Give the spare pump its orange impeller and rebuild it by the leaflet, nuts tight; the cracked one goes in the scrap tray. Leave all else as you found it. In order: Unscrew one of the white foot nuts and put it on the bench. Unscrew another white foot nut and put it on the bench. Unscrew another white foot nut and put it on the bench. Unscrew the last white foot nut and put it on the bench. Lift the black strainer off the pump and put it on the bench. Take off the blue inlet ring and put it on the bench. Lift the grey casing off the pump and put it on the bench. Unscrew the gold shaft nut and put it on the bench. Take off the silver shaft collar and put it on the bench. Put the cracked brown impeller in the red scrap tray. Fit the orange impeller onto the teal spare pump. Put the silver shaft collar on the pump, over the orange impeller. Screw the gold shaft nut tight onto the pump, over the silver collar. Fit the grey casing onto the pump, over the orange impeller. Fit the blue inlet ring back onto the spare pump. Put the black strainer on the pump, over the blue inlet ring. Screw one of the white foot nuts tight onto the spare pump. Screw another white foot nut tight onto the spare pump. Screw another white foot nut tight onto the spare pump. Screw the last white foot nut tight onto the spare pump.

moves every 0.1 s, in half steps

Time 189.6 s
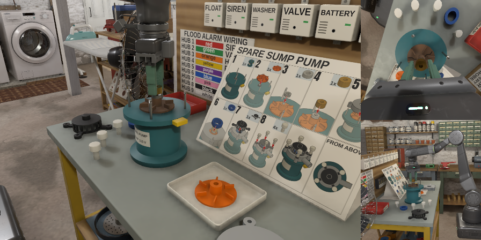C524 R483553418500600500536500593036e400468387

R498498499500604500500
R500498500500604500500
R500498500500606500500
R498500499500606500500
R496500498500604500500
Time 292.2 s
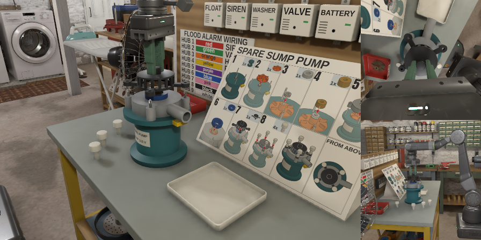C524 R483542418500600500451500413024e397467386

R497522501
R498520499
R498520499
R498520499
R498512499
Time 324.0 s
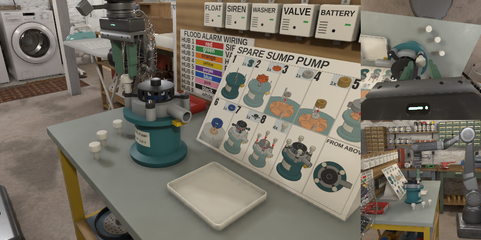C524 R465541420500600500422500562039e384464379

R482466505500442500505
R474480508500416500500
R469492510500398500500
R466500511500388500500
R466506511499386502500
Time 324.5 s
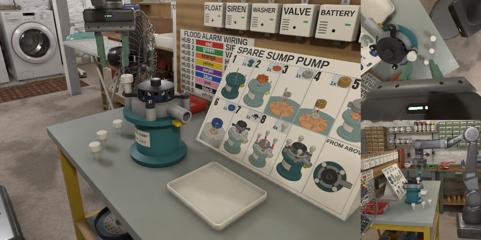C524 R457538422501600500402501480044e379464376

R466516511499386502500
R466530511500386500500
R466550511502386501500
R467570509500388500500
R469592510500388500500
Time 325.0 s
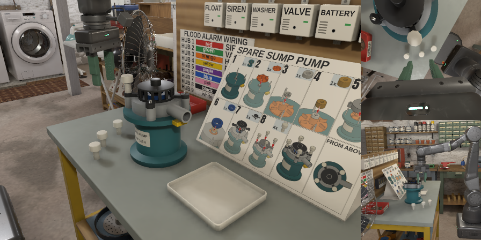C524 R448552425501600500470500405044e376464375

R469608510500394500500
R474614508500412500500
R480608506500432500500
R487584505500454500500
R492554503500472500500
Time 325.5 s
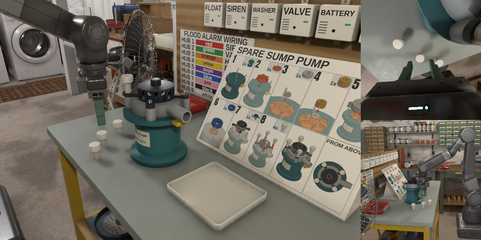C524 R443578427500600500535499406044e382465383

R496526500502486501500
hold
hold
hold
R498512499
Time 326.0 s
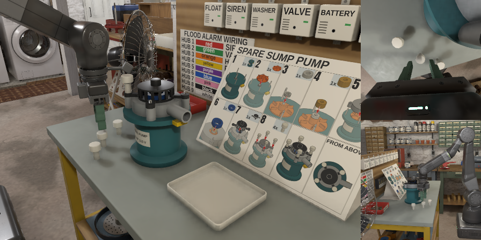C524 R443581427500600500539500408044e384465384

R497524501
R499530502
R499532502
R500530500
R498524499
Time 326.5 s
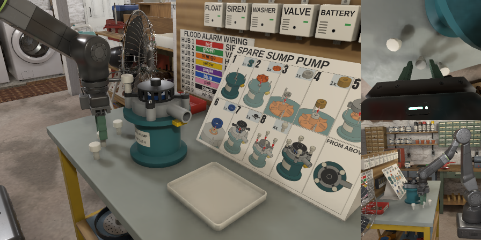C524 R442589428500600500539500408044e388466389

R498514499
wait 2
R498498499500500500460
R500498500500500500460
R501498498500500500460
hold
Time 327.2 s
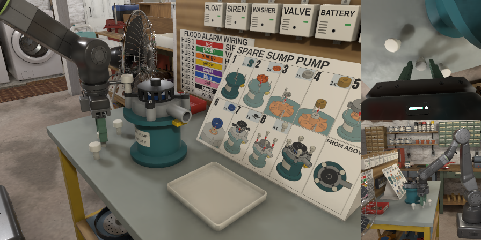C524 R442590428500600500539500408040e389466390

R498500499500500500460
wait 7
R500500500
hold
hold
R501482498
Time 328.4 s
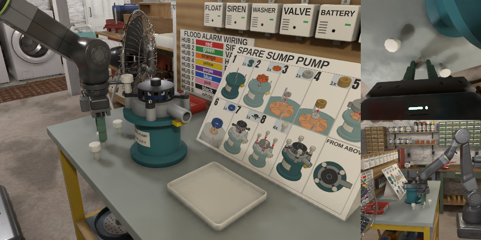C524 R442590428500600500539500408028e389466390

R503460499501498498500
R503438499500494500500
R505420498500490500500
R511400496500484500500
R515384496500478500500
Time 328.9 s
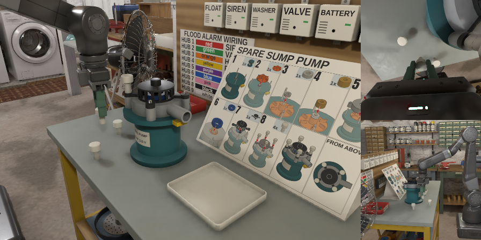C524 R444572427500600501546500411028e381464380

R520376496498470499500
R525376494498462499500
R532380493499454502500
R539386492499444502500
R553410490500422500500
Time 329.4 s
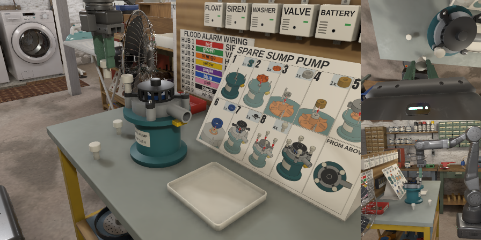C524 R453536425500600501580500441028e376464375

R566440487498404499500
R573470486498394499500
R576490485500392500500
R574500484500392500500
R574504484499390497500
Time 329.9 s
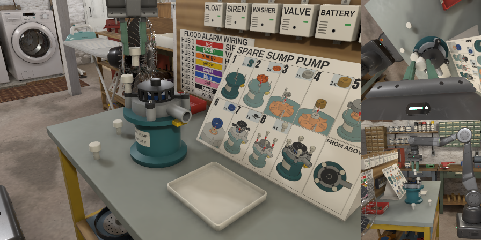C524 R472531422499600500594501535028e388465382

R573504486499390497500
R573506486500390500500
R573508486500390500500
R572512483501392498500
R565516484501402498500
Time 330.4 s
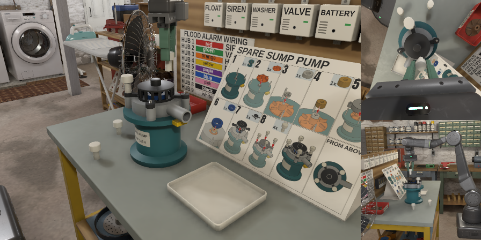C524 R493533418500600500520500598028e404470388

R554518488501414498500
R539522492501436498500
R523526493500460500500
R511526496500478500500
R503524499
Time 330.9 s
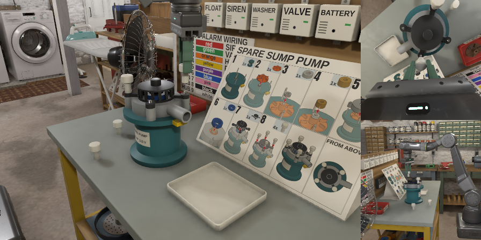C524 R501540416500600500477500597028e412473390

R498518499
R498510499
hold
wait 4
R496498500
hold
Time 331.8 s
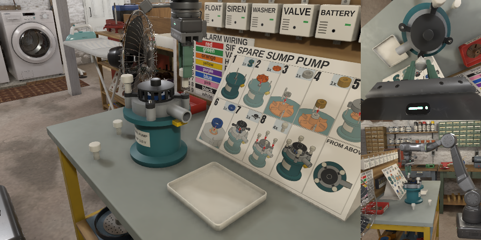C524 R501542416500600500477500597028e413473390

hold
R498498499500498500500
hold
hold
R496506498
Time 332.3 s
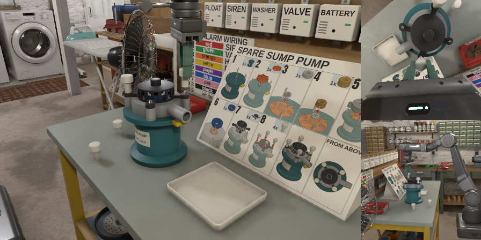C524 R501542416500600500476500597028e413473390

R496516500
R497520501
R498518499
hold
hold
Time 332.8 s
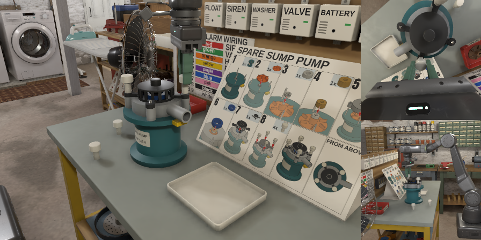C524 R501546416500600500476500597028e413473391

R498502499500546500500
R497502501500592500500
R497502501500610500500
R497502501500612500500
R497500501500612500500
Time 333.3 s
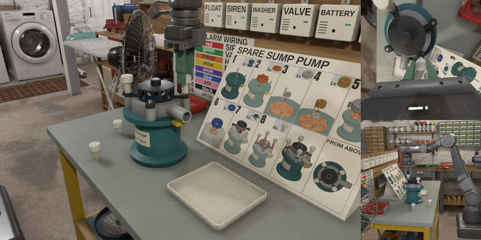C524 R501546416500600500557500582028e413473391

R497500501500612500500
R497500501500612500500
R497500501500610500500
R497500501500610500500
R497500501500610500500
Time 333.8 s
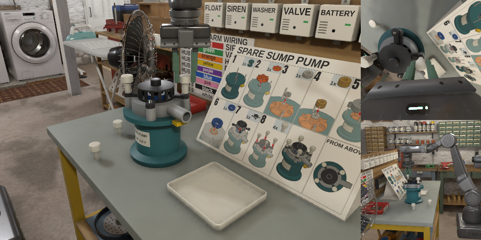C524 R501546416500600500600500493028e413473391

R497500501500610500500
R497500501500610500500
R497500501500612500500
R498500499500612500500
R498500499500610500500
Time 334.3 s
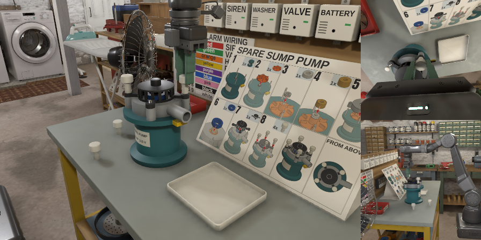C524 R501546416500600500545500411028e413473391

R498500499500610500500
R498500499500610500500
R498500499500610500500
R498500499500610500500
R498500499500612500500
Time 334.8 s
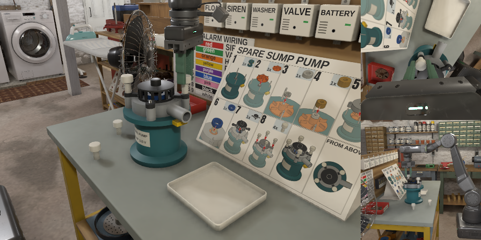C524 R501546416500600500446500416028e413473391

R498500499500612500500
R498500499500610500500
R498500499500610500500
R498500499500610500500
R498500499500610500500
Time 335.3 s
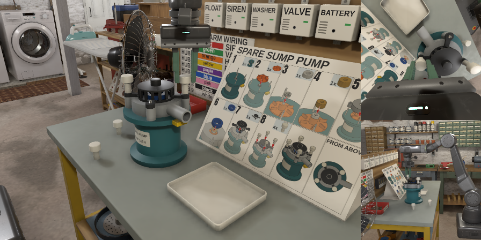C524 R501547416500600500400500503028e413473391

R498500499500610500500
R498500499500612500500
R498500499500604500510
R498500499500564500508
R496500498500522500500
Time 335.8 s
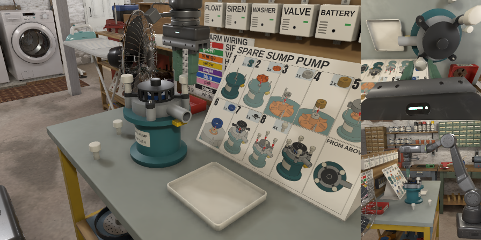C524 R501547416500600500433500574038e413474391

hold
R497496501501492498500
R497498501501454498500
R498498499500414500500
R498498499500394500500
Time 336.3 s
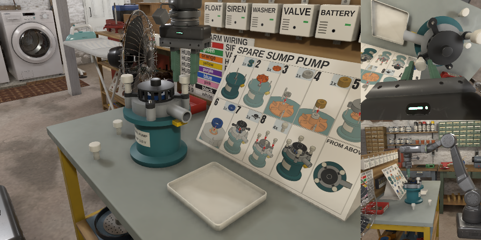C524 R501547416500600500408500540036e413473391

R498498499500390500500
R496498498500390500500
R496498498500390500500
R498498499500388500500
R498498499500388500500
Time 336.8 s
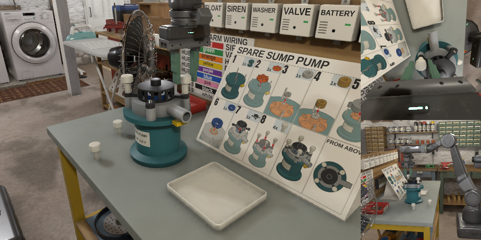C524 R501547416500600500419500441036e413473391

R498500499500390500500
R498500499500390500500
R497498501500390500500
R496498500500390500500
R496498498500390500500
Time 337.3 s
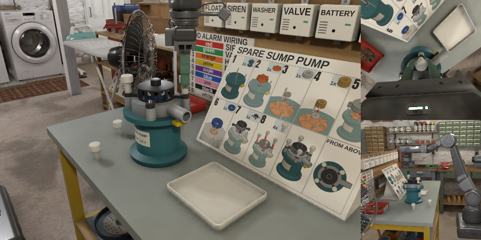C524 R501547416500600500509500400036e413473391

R498498499500390500500
R498498499500390500500
R498498499500390500500
R496498498500390500500
R498500499500390500500
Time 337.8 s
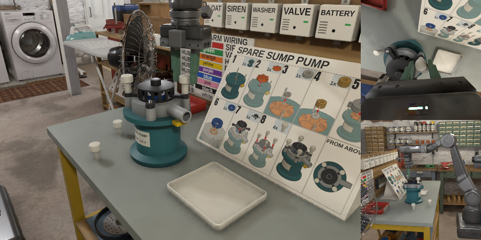C524 R501547416500600500590500457036e413473391

R497498501500390500500
R497498501501388498500
R496498498501388498500
R496498498500390500500
R498498499500390500500
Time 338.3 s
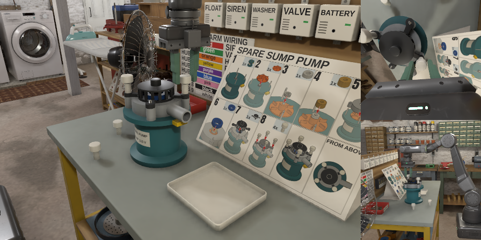C524 R501547416500600500583500556036e413473391

R498500499500390500500
R498498499500390500500
R498498499500390500500
R498498499501390498500
R496498498501398498500
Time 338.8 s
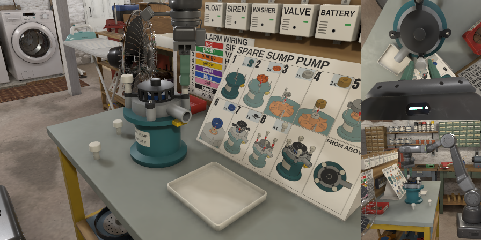C524 R501547416500600500495500600036e413473391

R496498498500436500500
R497500501500476500500
hold
hold
R498498499500500500485
R498498499
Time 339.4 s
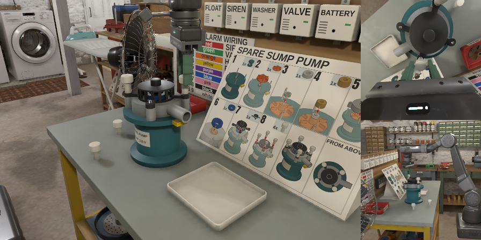C524 R501547416500600500476500597036e413473391

hold
hold
R496498498500508500500
R496498498500546500500
R496498498500588500500
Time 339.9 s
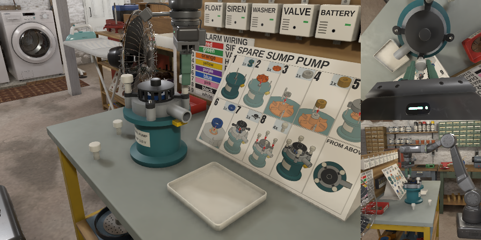C524 R501547416500600500499500600028e413473391

R496498500500608500490
R497498501500610500500
R497498501500610500500
R497498501500610500500
R497498501500610500500
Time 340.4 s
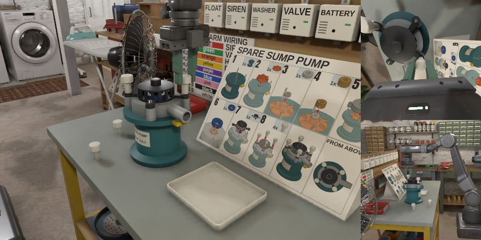C524 R501547416500600500585500552028e413473391

R497498501500610500500
R497496501500610500500
R497496501500612500500
R497496501500612500500
R497496501500610500500
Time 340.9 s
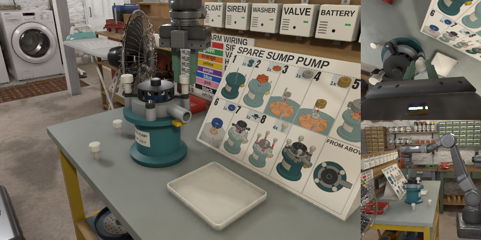C524 R501547416500600500588500453028e413473391

R497496501500610500500
R498496499500610500500
R498496499500610500500
R498496499500610500500
R498496499500612500500
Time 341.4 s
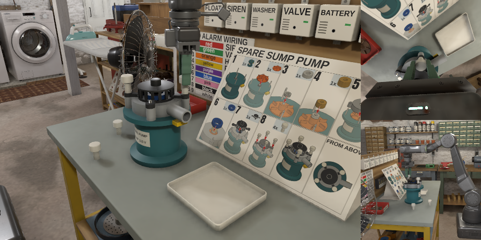C524 R501547416500600500505500400028e413473391

R498496499500612500500
R498496499500610500500
R498496499500610500500
R498496499500610500500
R498496499500610500500
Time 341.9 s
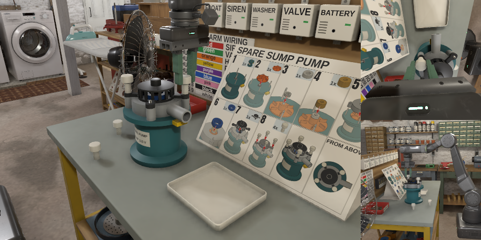C524 R501547416500600500417500445028e413473391

R498496499500610500500
R498496499500610500500
R498496499500612500500
R498496499500612500500
R498496499500610500500
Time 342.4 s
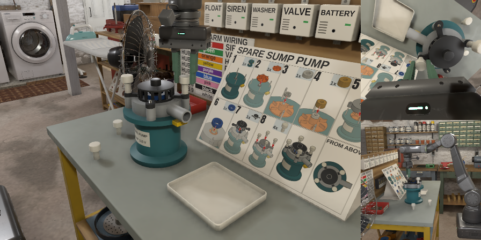C524 R501547416500600500410500544028e413473391

R498496499500602500510
R498496499500564500508
R496496498500524500500
hold
R497500501500492500500
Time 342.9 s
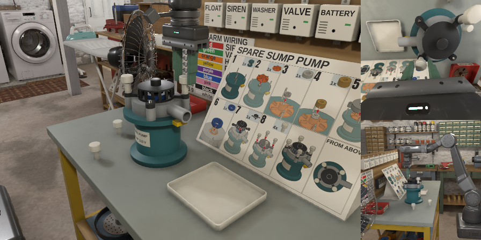C524 R501547416500600500433500574036e413473391

R497500501500454500500
R498498499500412500500
R498498499500392500500
R498498499500390500500
R498498499500390500500
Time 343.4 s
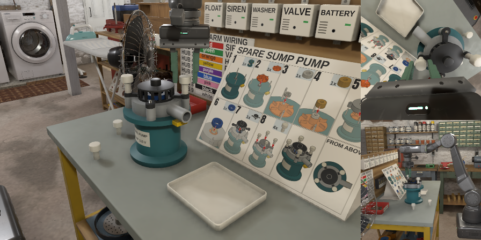C524 R501547416500600500400500499036e413473391

R496498498500390500500
R496498498500390500500
R497498501500390500500
R497500501500390500500
R498500499500390500500
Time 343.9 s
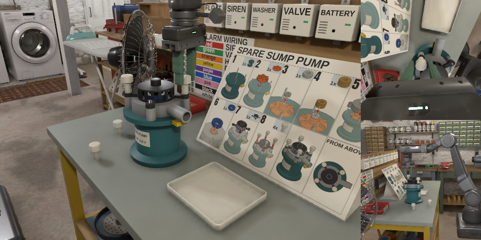C524 R501547416500600500449500414036e413473391

R498498499500390500500
R498498499500390500500
R496498498500388500500
R496498498500388500500
R498498499500390500500
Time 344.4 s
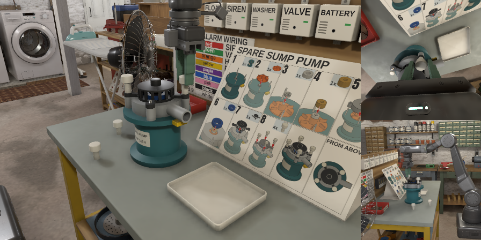C524 R501547416500600500549500413036e413473391

R498498499500390500500
R498498499500390500500
R496498500500390500500
R496498500500390500500
R498498499501390498500
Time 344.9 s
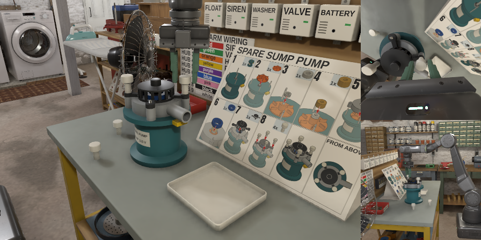C524 R501547416499600500600501497036e413473391

R498498499501390498500
R498498499500390500500
R498498499500390500500
R498500499500390500500
R496498498501390498500
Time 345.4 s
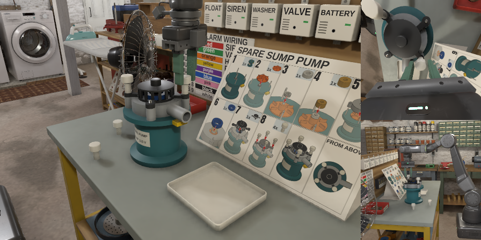C524 R501547416499600500554500584036e413474391

R496498500501388498500
R498498499500388500500
R498500499500398500500
R498500499500436500500
hold
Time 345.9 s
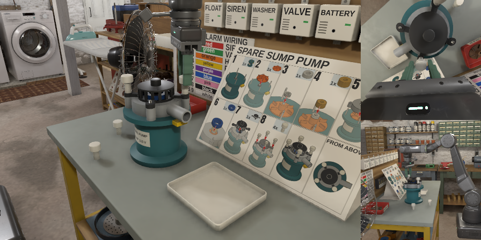C524 R501547416500600500476500597036e413473391

hold
hold
R498498499500500500485
hold
hold
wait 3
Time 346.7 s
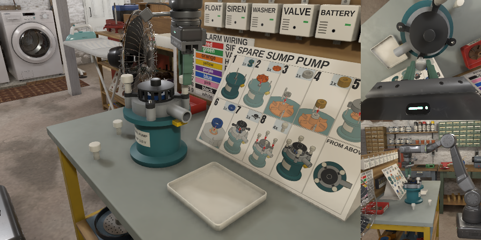C524 R501547416500600500476500597028e413474391

R496498500501524498490
R496498500501568498500
R498498499500600500500
R498498499500610500500
R497498501500612500500
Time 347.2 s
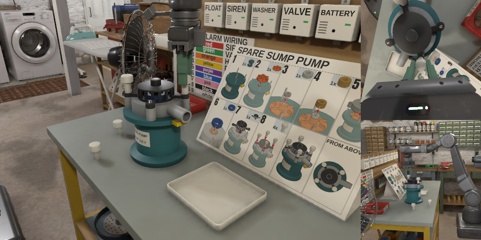C524 R501547416500600500539500592028e413473391

R497498501500610500500
R497498501500610500500
R497498501500610500500
R497498501500610500500
R497498501500610500500
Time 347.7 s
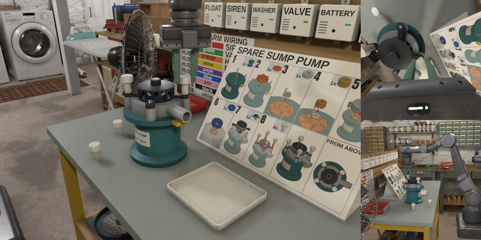C524 R501547416500600500599500514028e413473391

R497498501500612500500
R497498501500612500500
R497498501500610500500
R497496501500610500500
R498496499500610500500
